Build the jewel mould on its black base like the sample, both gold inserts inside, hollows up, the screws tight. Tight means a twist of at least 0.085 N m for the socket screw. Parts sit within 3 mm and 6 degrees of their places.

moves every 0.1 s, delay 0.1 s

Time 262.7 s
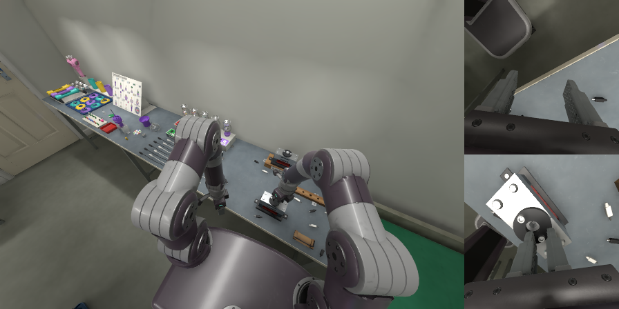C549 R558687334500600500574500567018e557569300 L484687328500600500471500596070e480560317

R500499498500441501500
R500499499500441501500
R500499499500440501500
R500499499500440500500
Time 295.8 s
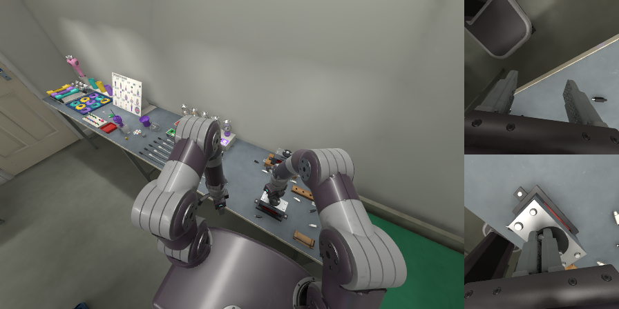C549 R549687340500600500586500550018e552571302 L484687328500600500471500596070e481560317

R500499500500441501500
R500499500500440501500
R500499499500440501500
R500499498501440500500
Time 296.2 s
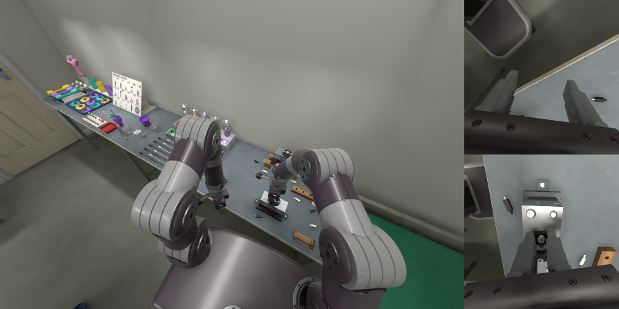C549 R549687340500600499509501600018e552571302 L484687328500600500471500596070e481560317

R500499499501440500500
R500499499500441501500
R500499499500440501500
R501499499500440501500
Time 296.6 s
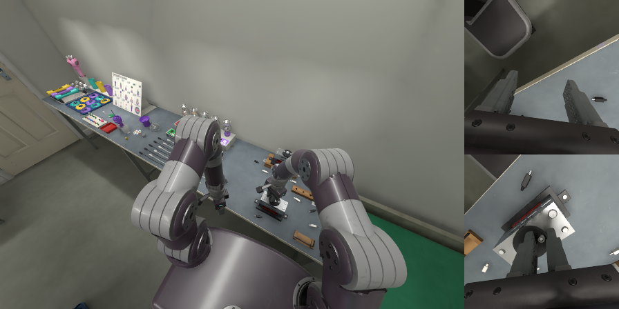C549 R549687340500600500431500572018e552571302 L484687328500600500471500596070e481560317

R501499499500440500500
R500499499500441500500
R500499499500440501500
R500499499500440501500
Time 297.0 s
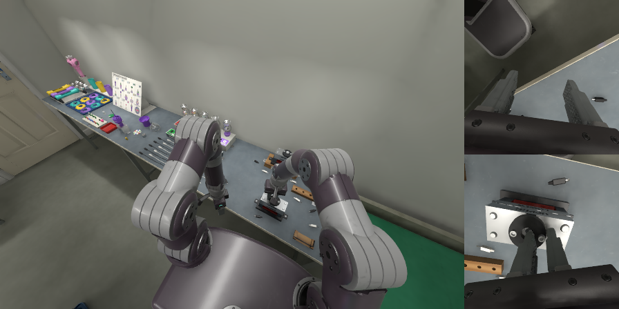C549 R549687340500600500400500494018e552571302 L484687328500600500471500596070e481560317

R500500499500440501500
R500500499500441500500
R500499499501440500500
R500499498501440501500
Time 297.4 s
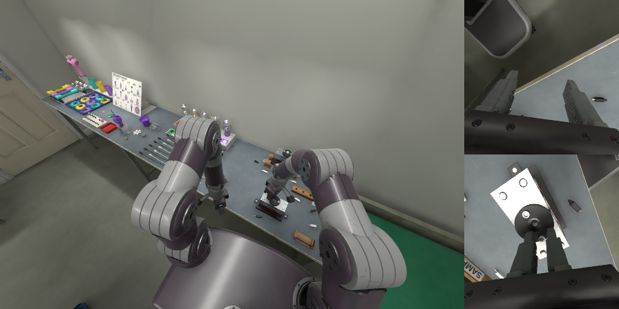C549 R549687340500600500440500420018e552571302 L484687328500600500471500596070e480560317

R500499498500440501500
R501499499500440500500
R501499500500441500500
R500499499500440501500
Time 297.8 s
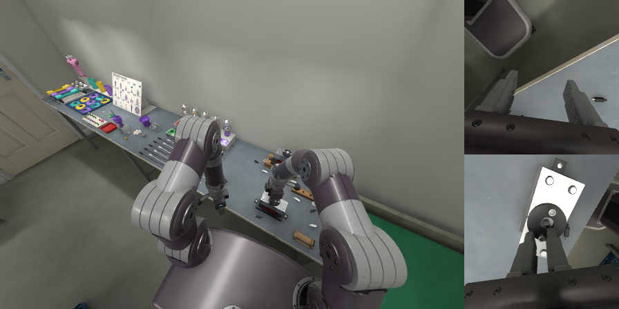C549 R549687340500600499521499402018e552571302 L484687328500600500471500596070e480560317

R500499499500440501500
R500499499501440501500
R500500499501440501500
R500500498500453500500
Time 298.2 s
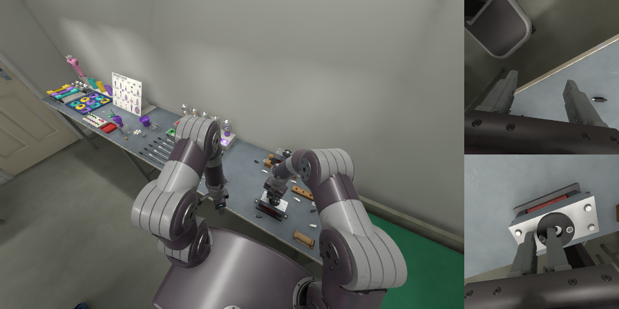C549 R549687340500600500588500452018e552571302 L484687328500600500471500596070e481560317

R500499499500476500500
R500499499
hold
hold
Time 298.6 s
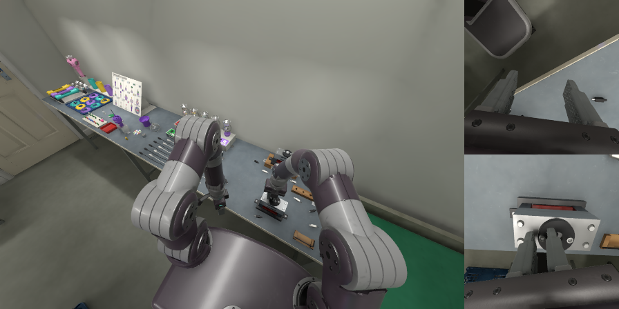C549 R549687340500600499596500472018e552571302 L484687328500600500471500596070e481560317

R501499499500524500481
R501499499500548500500
R500499499500559499500
R500499499500560499500
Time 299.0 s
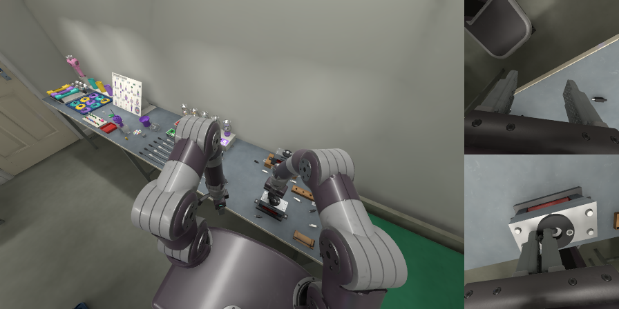C549 R549687340500600500568500427008e552571302 L484687328500600500471500596070e481560317

R500499499500560499500
R500499499500560499500
R500499499500560499500
R500499499500560500500
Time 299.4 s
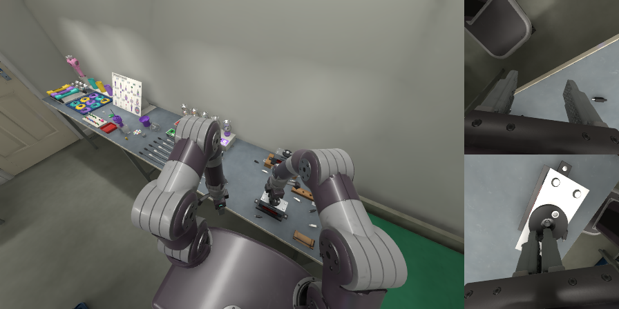C549 R549687340500600500499500400008e552571302 L484687328500600500471500596070e481560317

R500499499500560500500
R500499499500560500500
R500499499500559499500
R500499499500560499500
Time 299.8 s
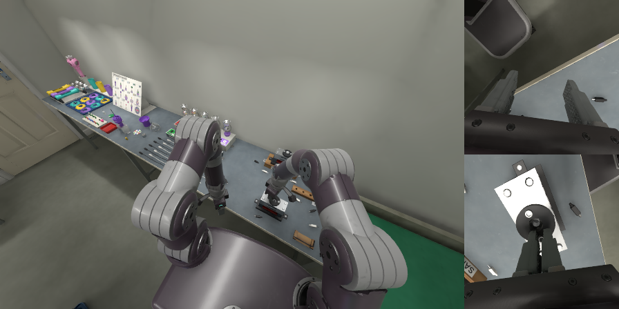C549 R549687340500600500417500444008e552571302 L484687328500600500471500596070e481560317

R500499499500560500500
R500499499500560500500
R500499499500560500500
R500499499500560499500
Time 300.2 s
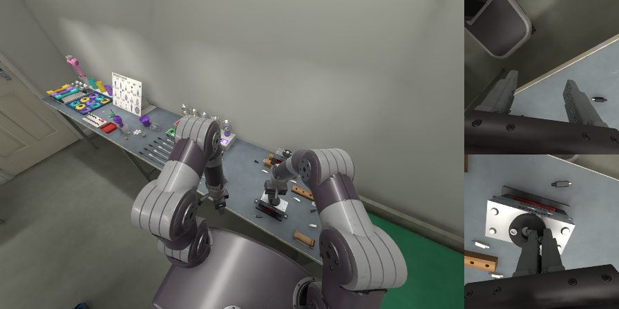C549 R549687340499600500404500527008e552571302 L484687328500600500471500596070e481560317

R500499499500560499500
R500499499500560499500
R500499499500560500500
R500499499500560500500
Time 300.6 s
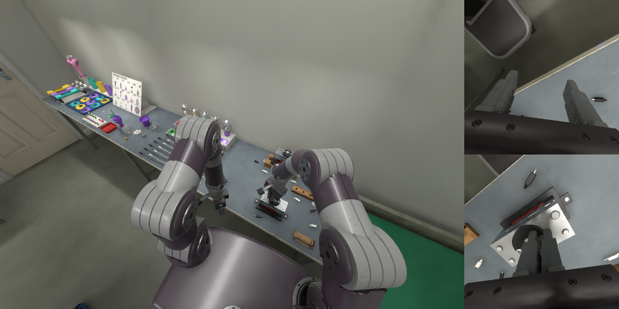C549 R549688340500600499448500586008e552571302 L484687328500600500471500596070e481560317

R501499499500559499500
R501499499500559499500
R500499499500560499500
R500499499500560499500
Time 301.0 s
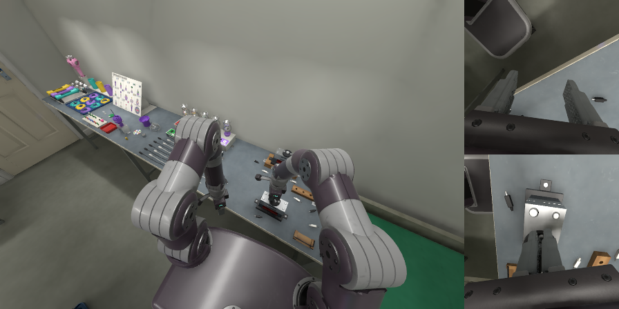C549 R549688340500600499541501591008e552571302 L484687328500600500471500596070e481560317

R500499499500559499500
R500499499500556499500
R500499499500536499500
R500499499501514500500
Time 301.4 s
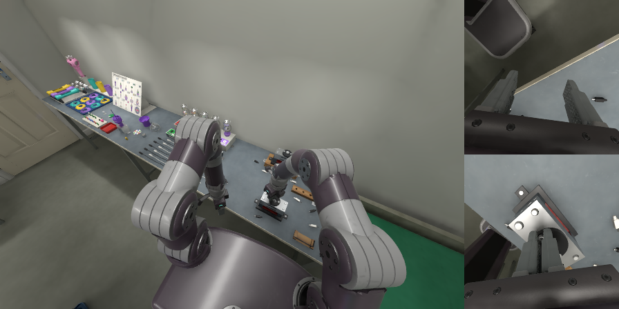C549 R549688340500600499591500540008e552571302 L484687328500600500471500596070e480560317

hold
hold
R500499499500500500510
hold
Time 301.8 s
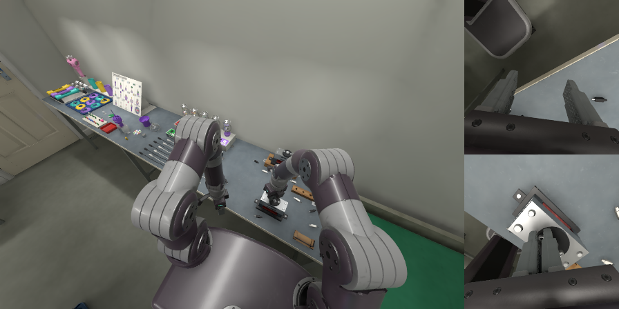C549 R549688340500600500592500538010e552571302 L484687328500600500471500596070e480560317

hold
hold
R500499499500496500500
R500499499500476500500
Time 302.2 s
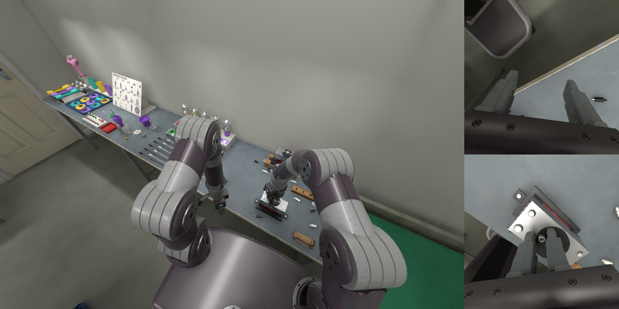C549 R549687340500600500592500540018e552571302 L484687328500600500471500596070e481560317

R500499499500454500500
R501500499500443501500
R501500498500441501500
R500499498500440501500
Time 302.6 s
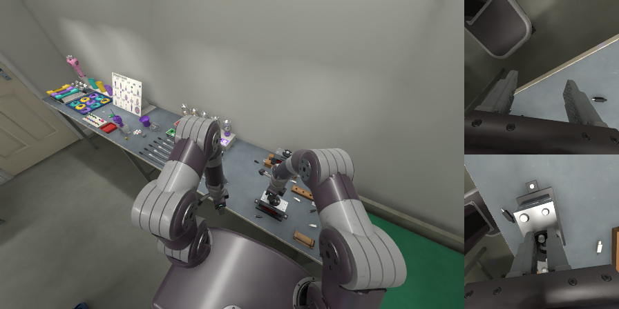C549 R549688340500600500541501591018e552571302 L484687328500600500471500596070e481560317

R500499499500440500500
R500499499500440500500
R500499499500440501500
R500499499500441501500
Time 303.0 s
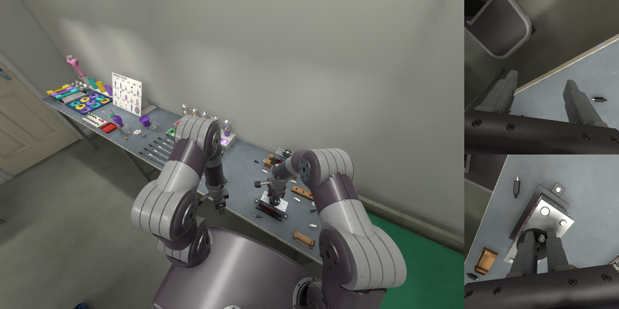C549 R549688340500600499457500590018e552571302 L484687328500600500471500596070e481560317

R500499499500440501500
R500499499500440501500
R500499499500440501500
R501500499500441501500
